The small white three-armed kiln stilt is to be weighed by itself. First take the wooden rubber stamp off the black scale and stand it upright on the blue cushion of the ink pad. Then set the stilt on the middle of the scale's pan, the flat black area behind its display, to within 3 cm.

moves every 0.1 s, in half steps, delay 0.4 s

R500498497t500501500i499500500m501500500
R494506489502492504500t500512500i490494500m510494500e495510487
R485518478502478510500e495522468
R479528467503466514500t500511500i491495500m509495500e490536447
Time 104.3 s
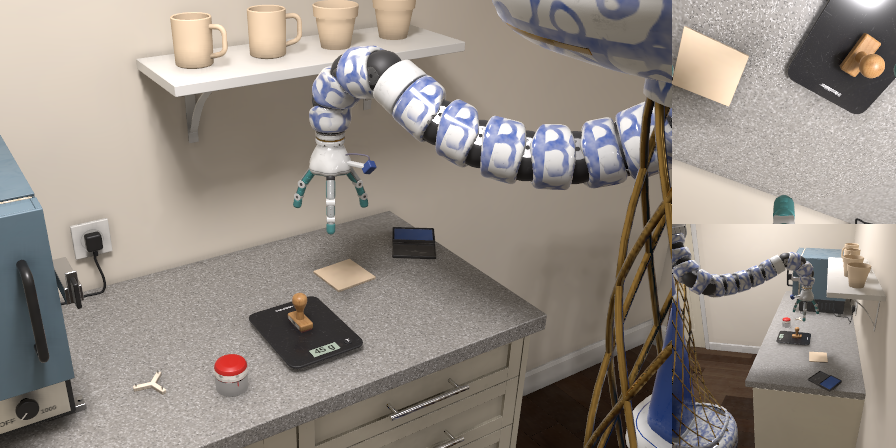C527 R499674614500600500414500450142t500418647i571541647m429541647e548611571

R479530464503460517500t500507499i491495499m509495499e490544438
R483530462503458517500t500506500i491495500m509495500e487552438
R486530465503458517500t500505500i491495500m509495500e493554444
R488530464505458518500t500506500i490494500m510494500
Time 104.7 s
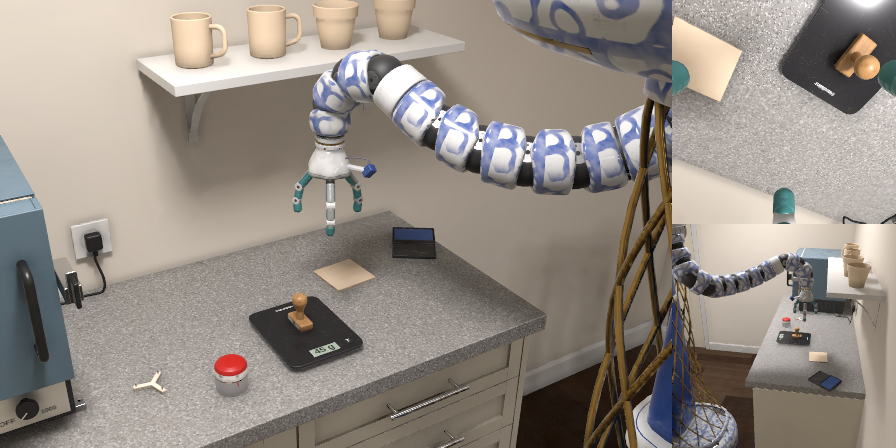C527 R497676612496600500418497443126t500429647i562535647m438535647e547613568

R489530462505460518500t500507500i490494500m510494500
R490532458503458517500t500508500i490494500m510494500
R490532455503460517500t500508500i490494500m510494500
R490542449503460517500t500508500i490494500m510494500
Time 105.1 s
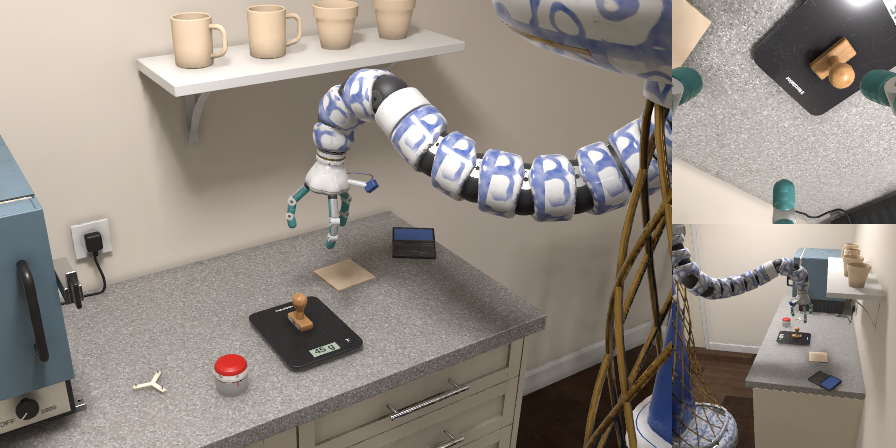C527 R494681605485599499436490424107t500436647i552530647m448530647e546621558

R486552448503462517500t500508500i490494500m510494500
R482560455503470514500t500508500i495497500m505497500
R482560467500480508500t500511500i495497500m505497500
R487542482502490504500t500512500
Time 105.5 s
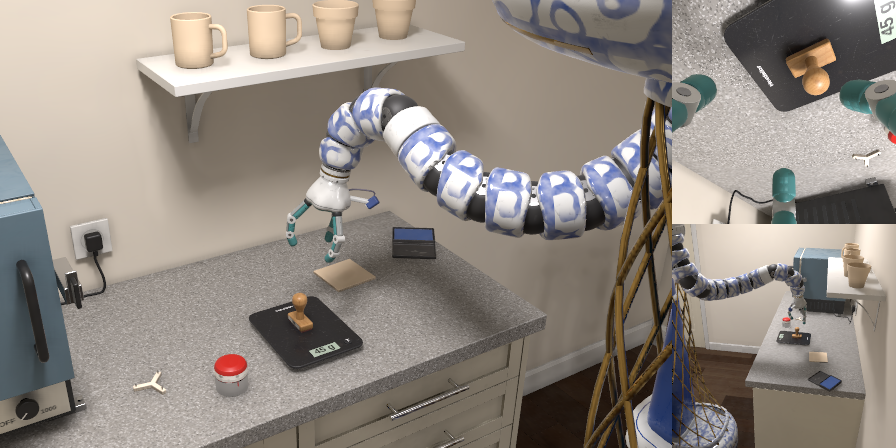C527 R491687598475597496459485410082t500446647i540523647m460523647e548627550

R494520495t500503500i495497499m505497499
Rt500511497i483490494m517490494e500530503
Rt500504499i495497499m505497499
R499496499t500513497i489494496m511494496
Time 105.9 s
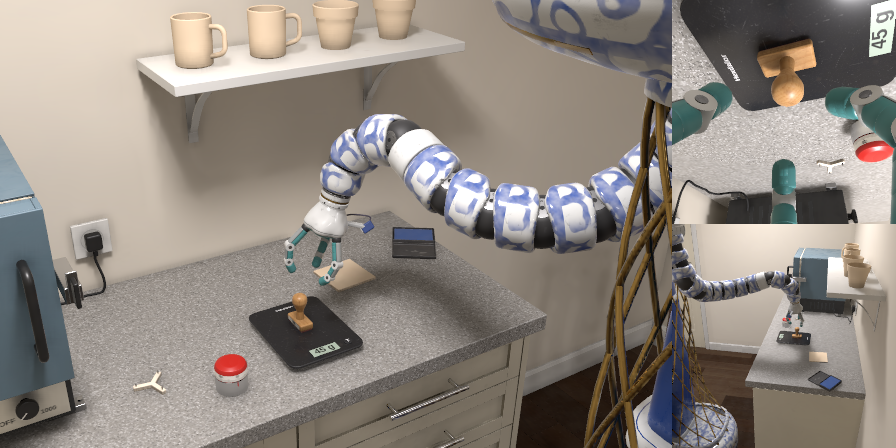C527 R488698591469595492476484404063t500457647i533519647m467519647e550633544

Rt500499502i509505503m491505503
hold
R496510496t500495502
R490528493
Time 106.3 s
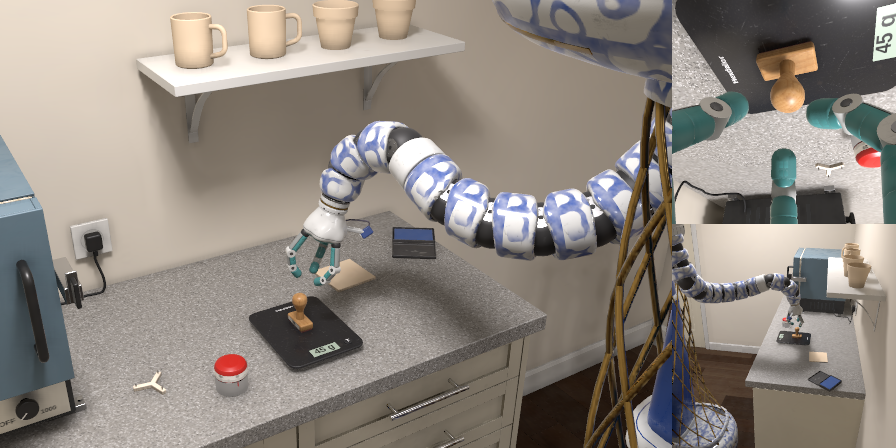C527 R488699591469595492477485404041t500466645i522513644m478513644e551638544

R481546491
R478556488
R481554491
R484546491
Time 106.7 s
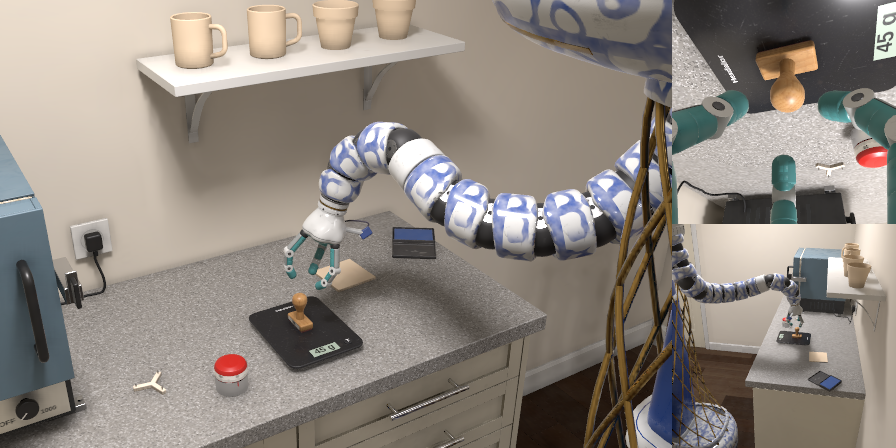C527 R487700591469595492477485404053t500465647i530517647m470517647e551638545

R489530495
hold
R498502496499500501500
R500498494
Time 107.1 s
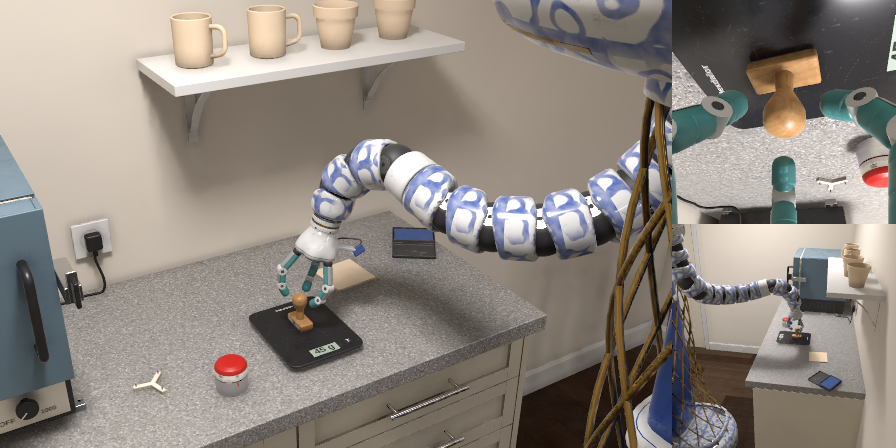C527 R483710589469595492477485404054t500465647i531517647m469517647e551643546

hold
hold
hold
hold
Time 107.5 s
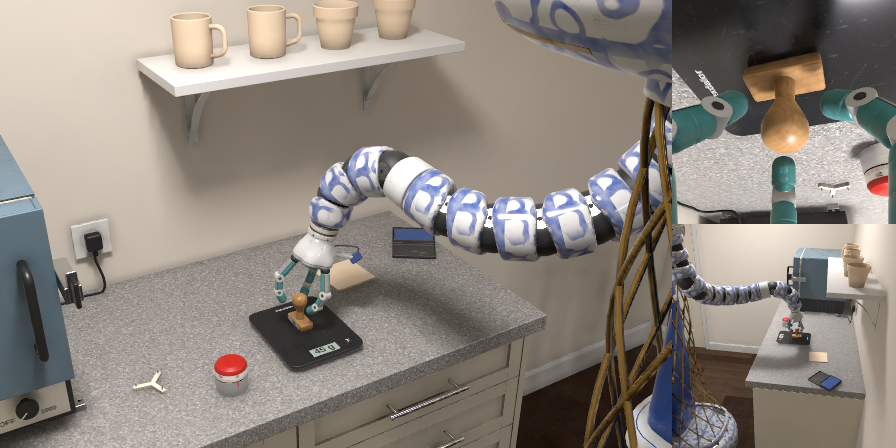C527 R482713589469595492477484404054t500465647i531517647m469517647e551645548

R500498497
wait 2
Rt500506500i495497500m505498500
R500498497
Rt500506500m505497500
Rt500506500i495497500m505497500
Rt500506500i495497500m505497500
Rt500506500m505497500
Rt500506500i495497500m505497500
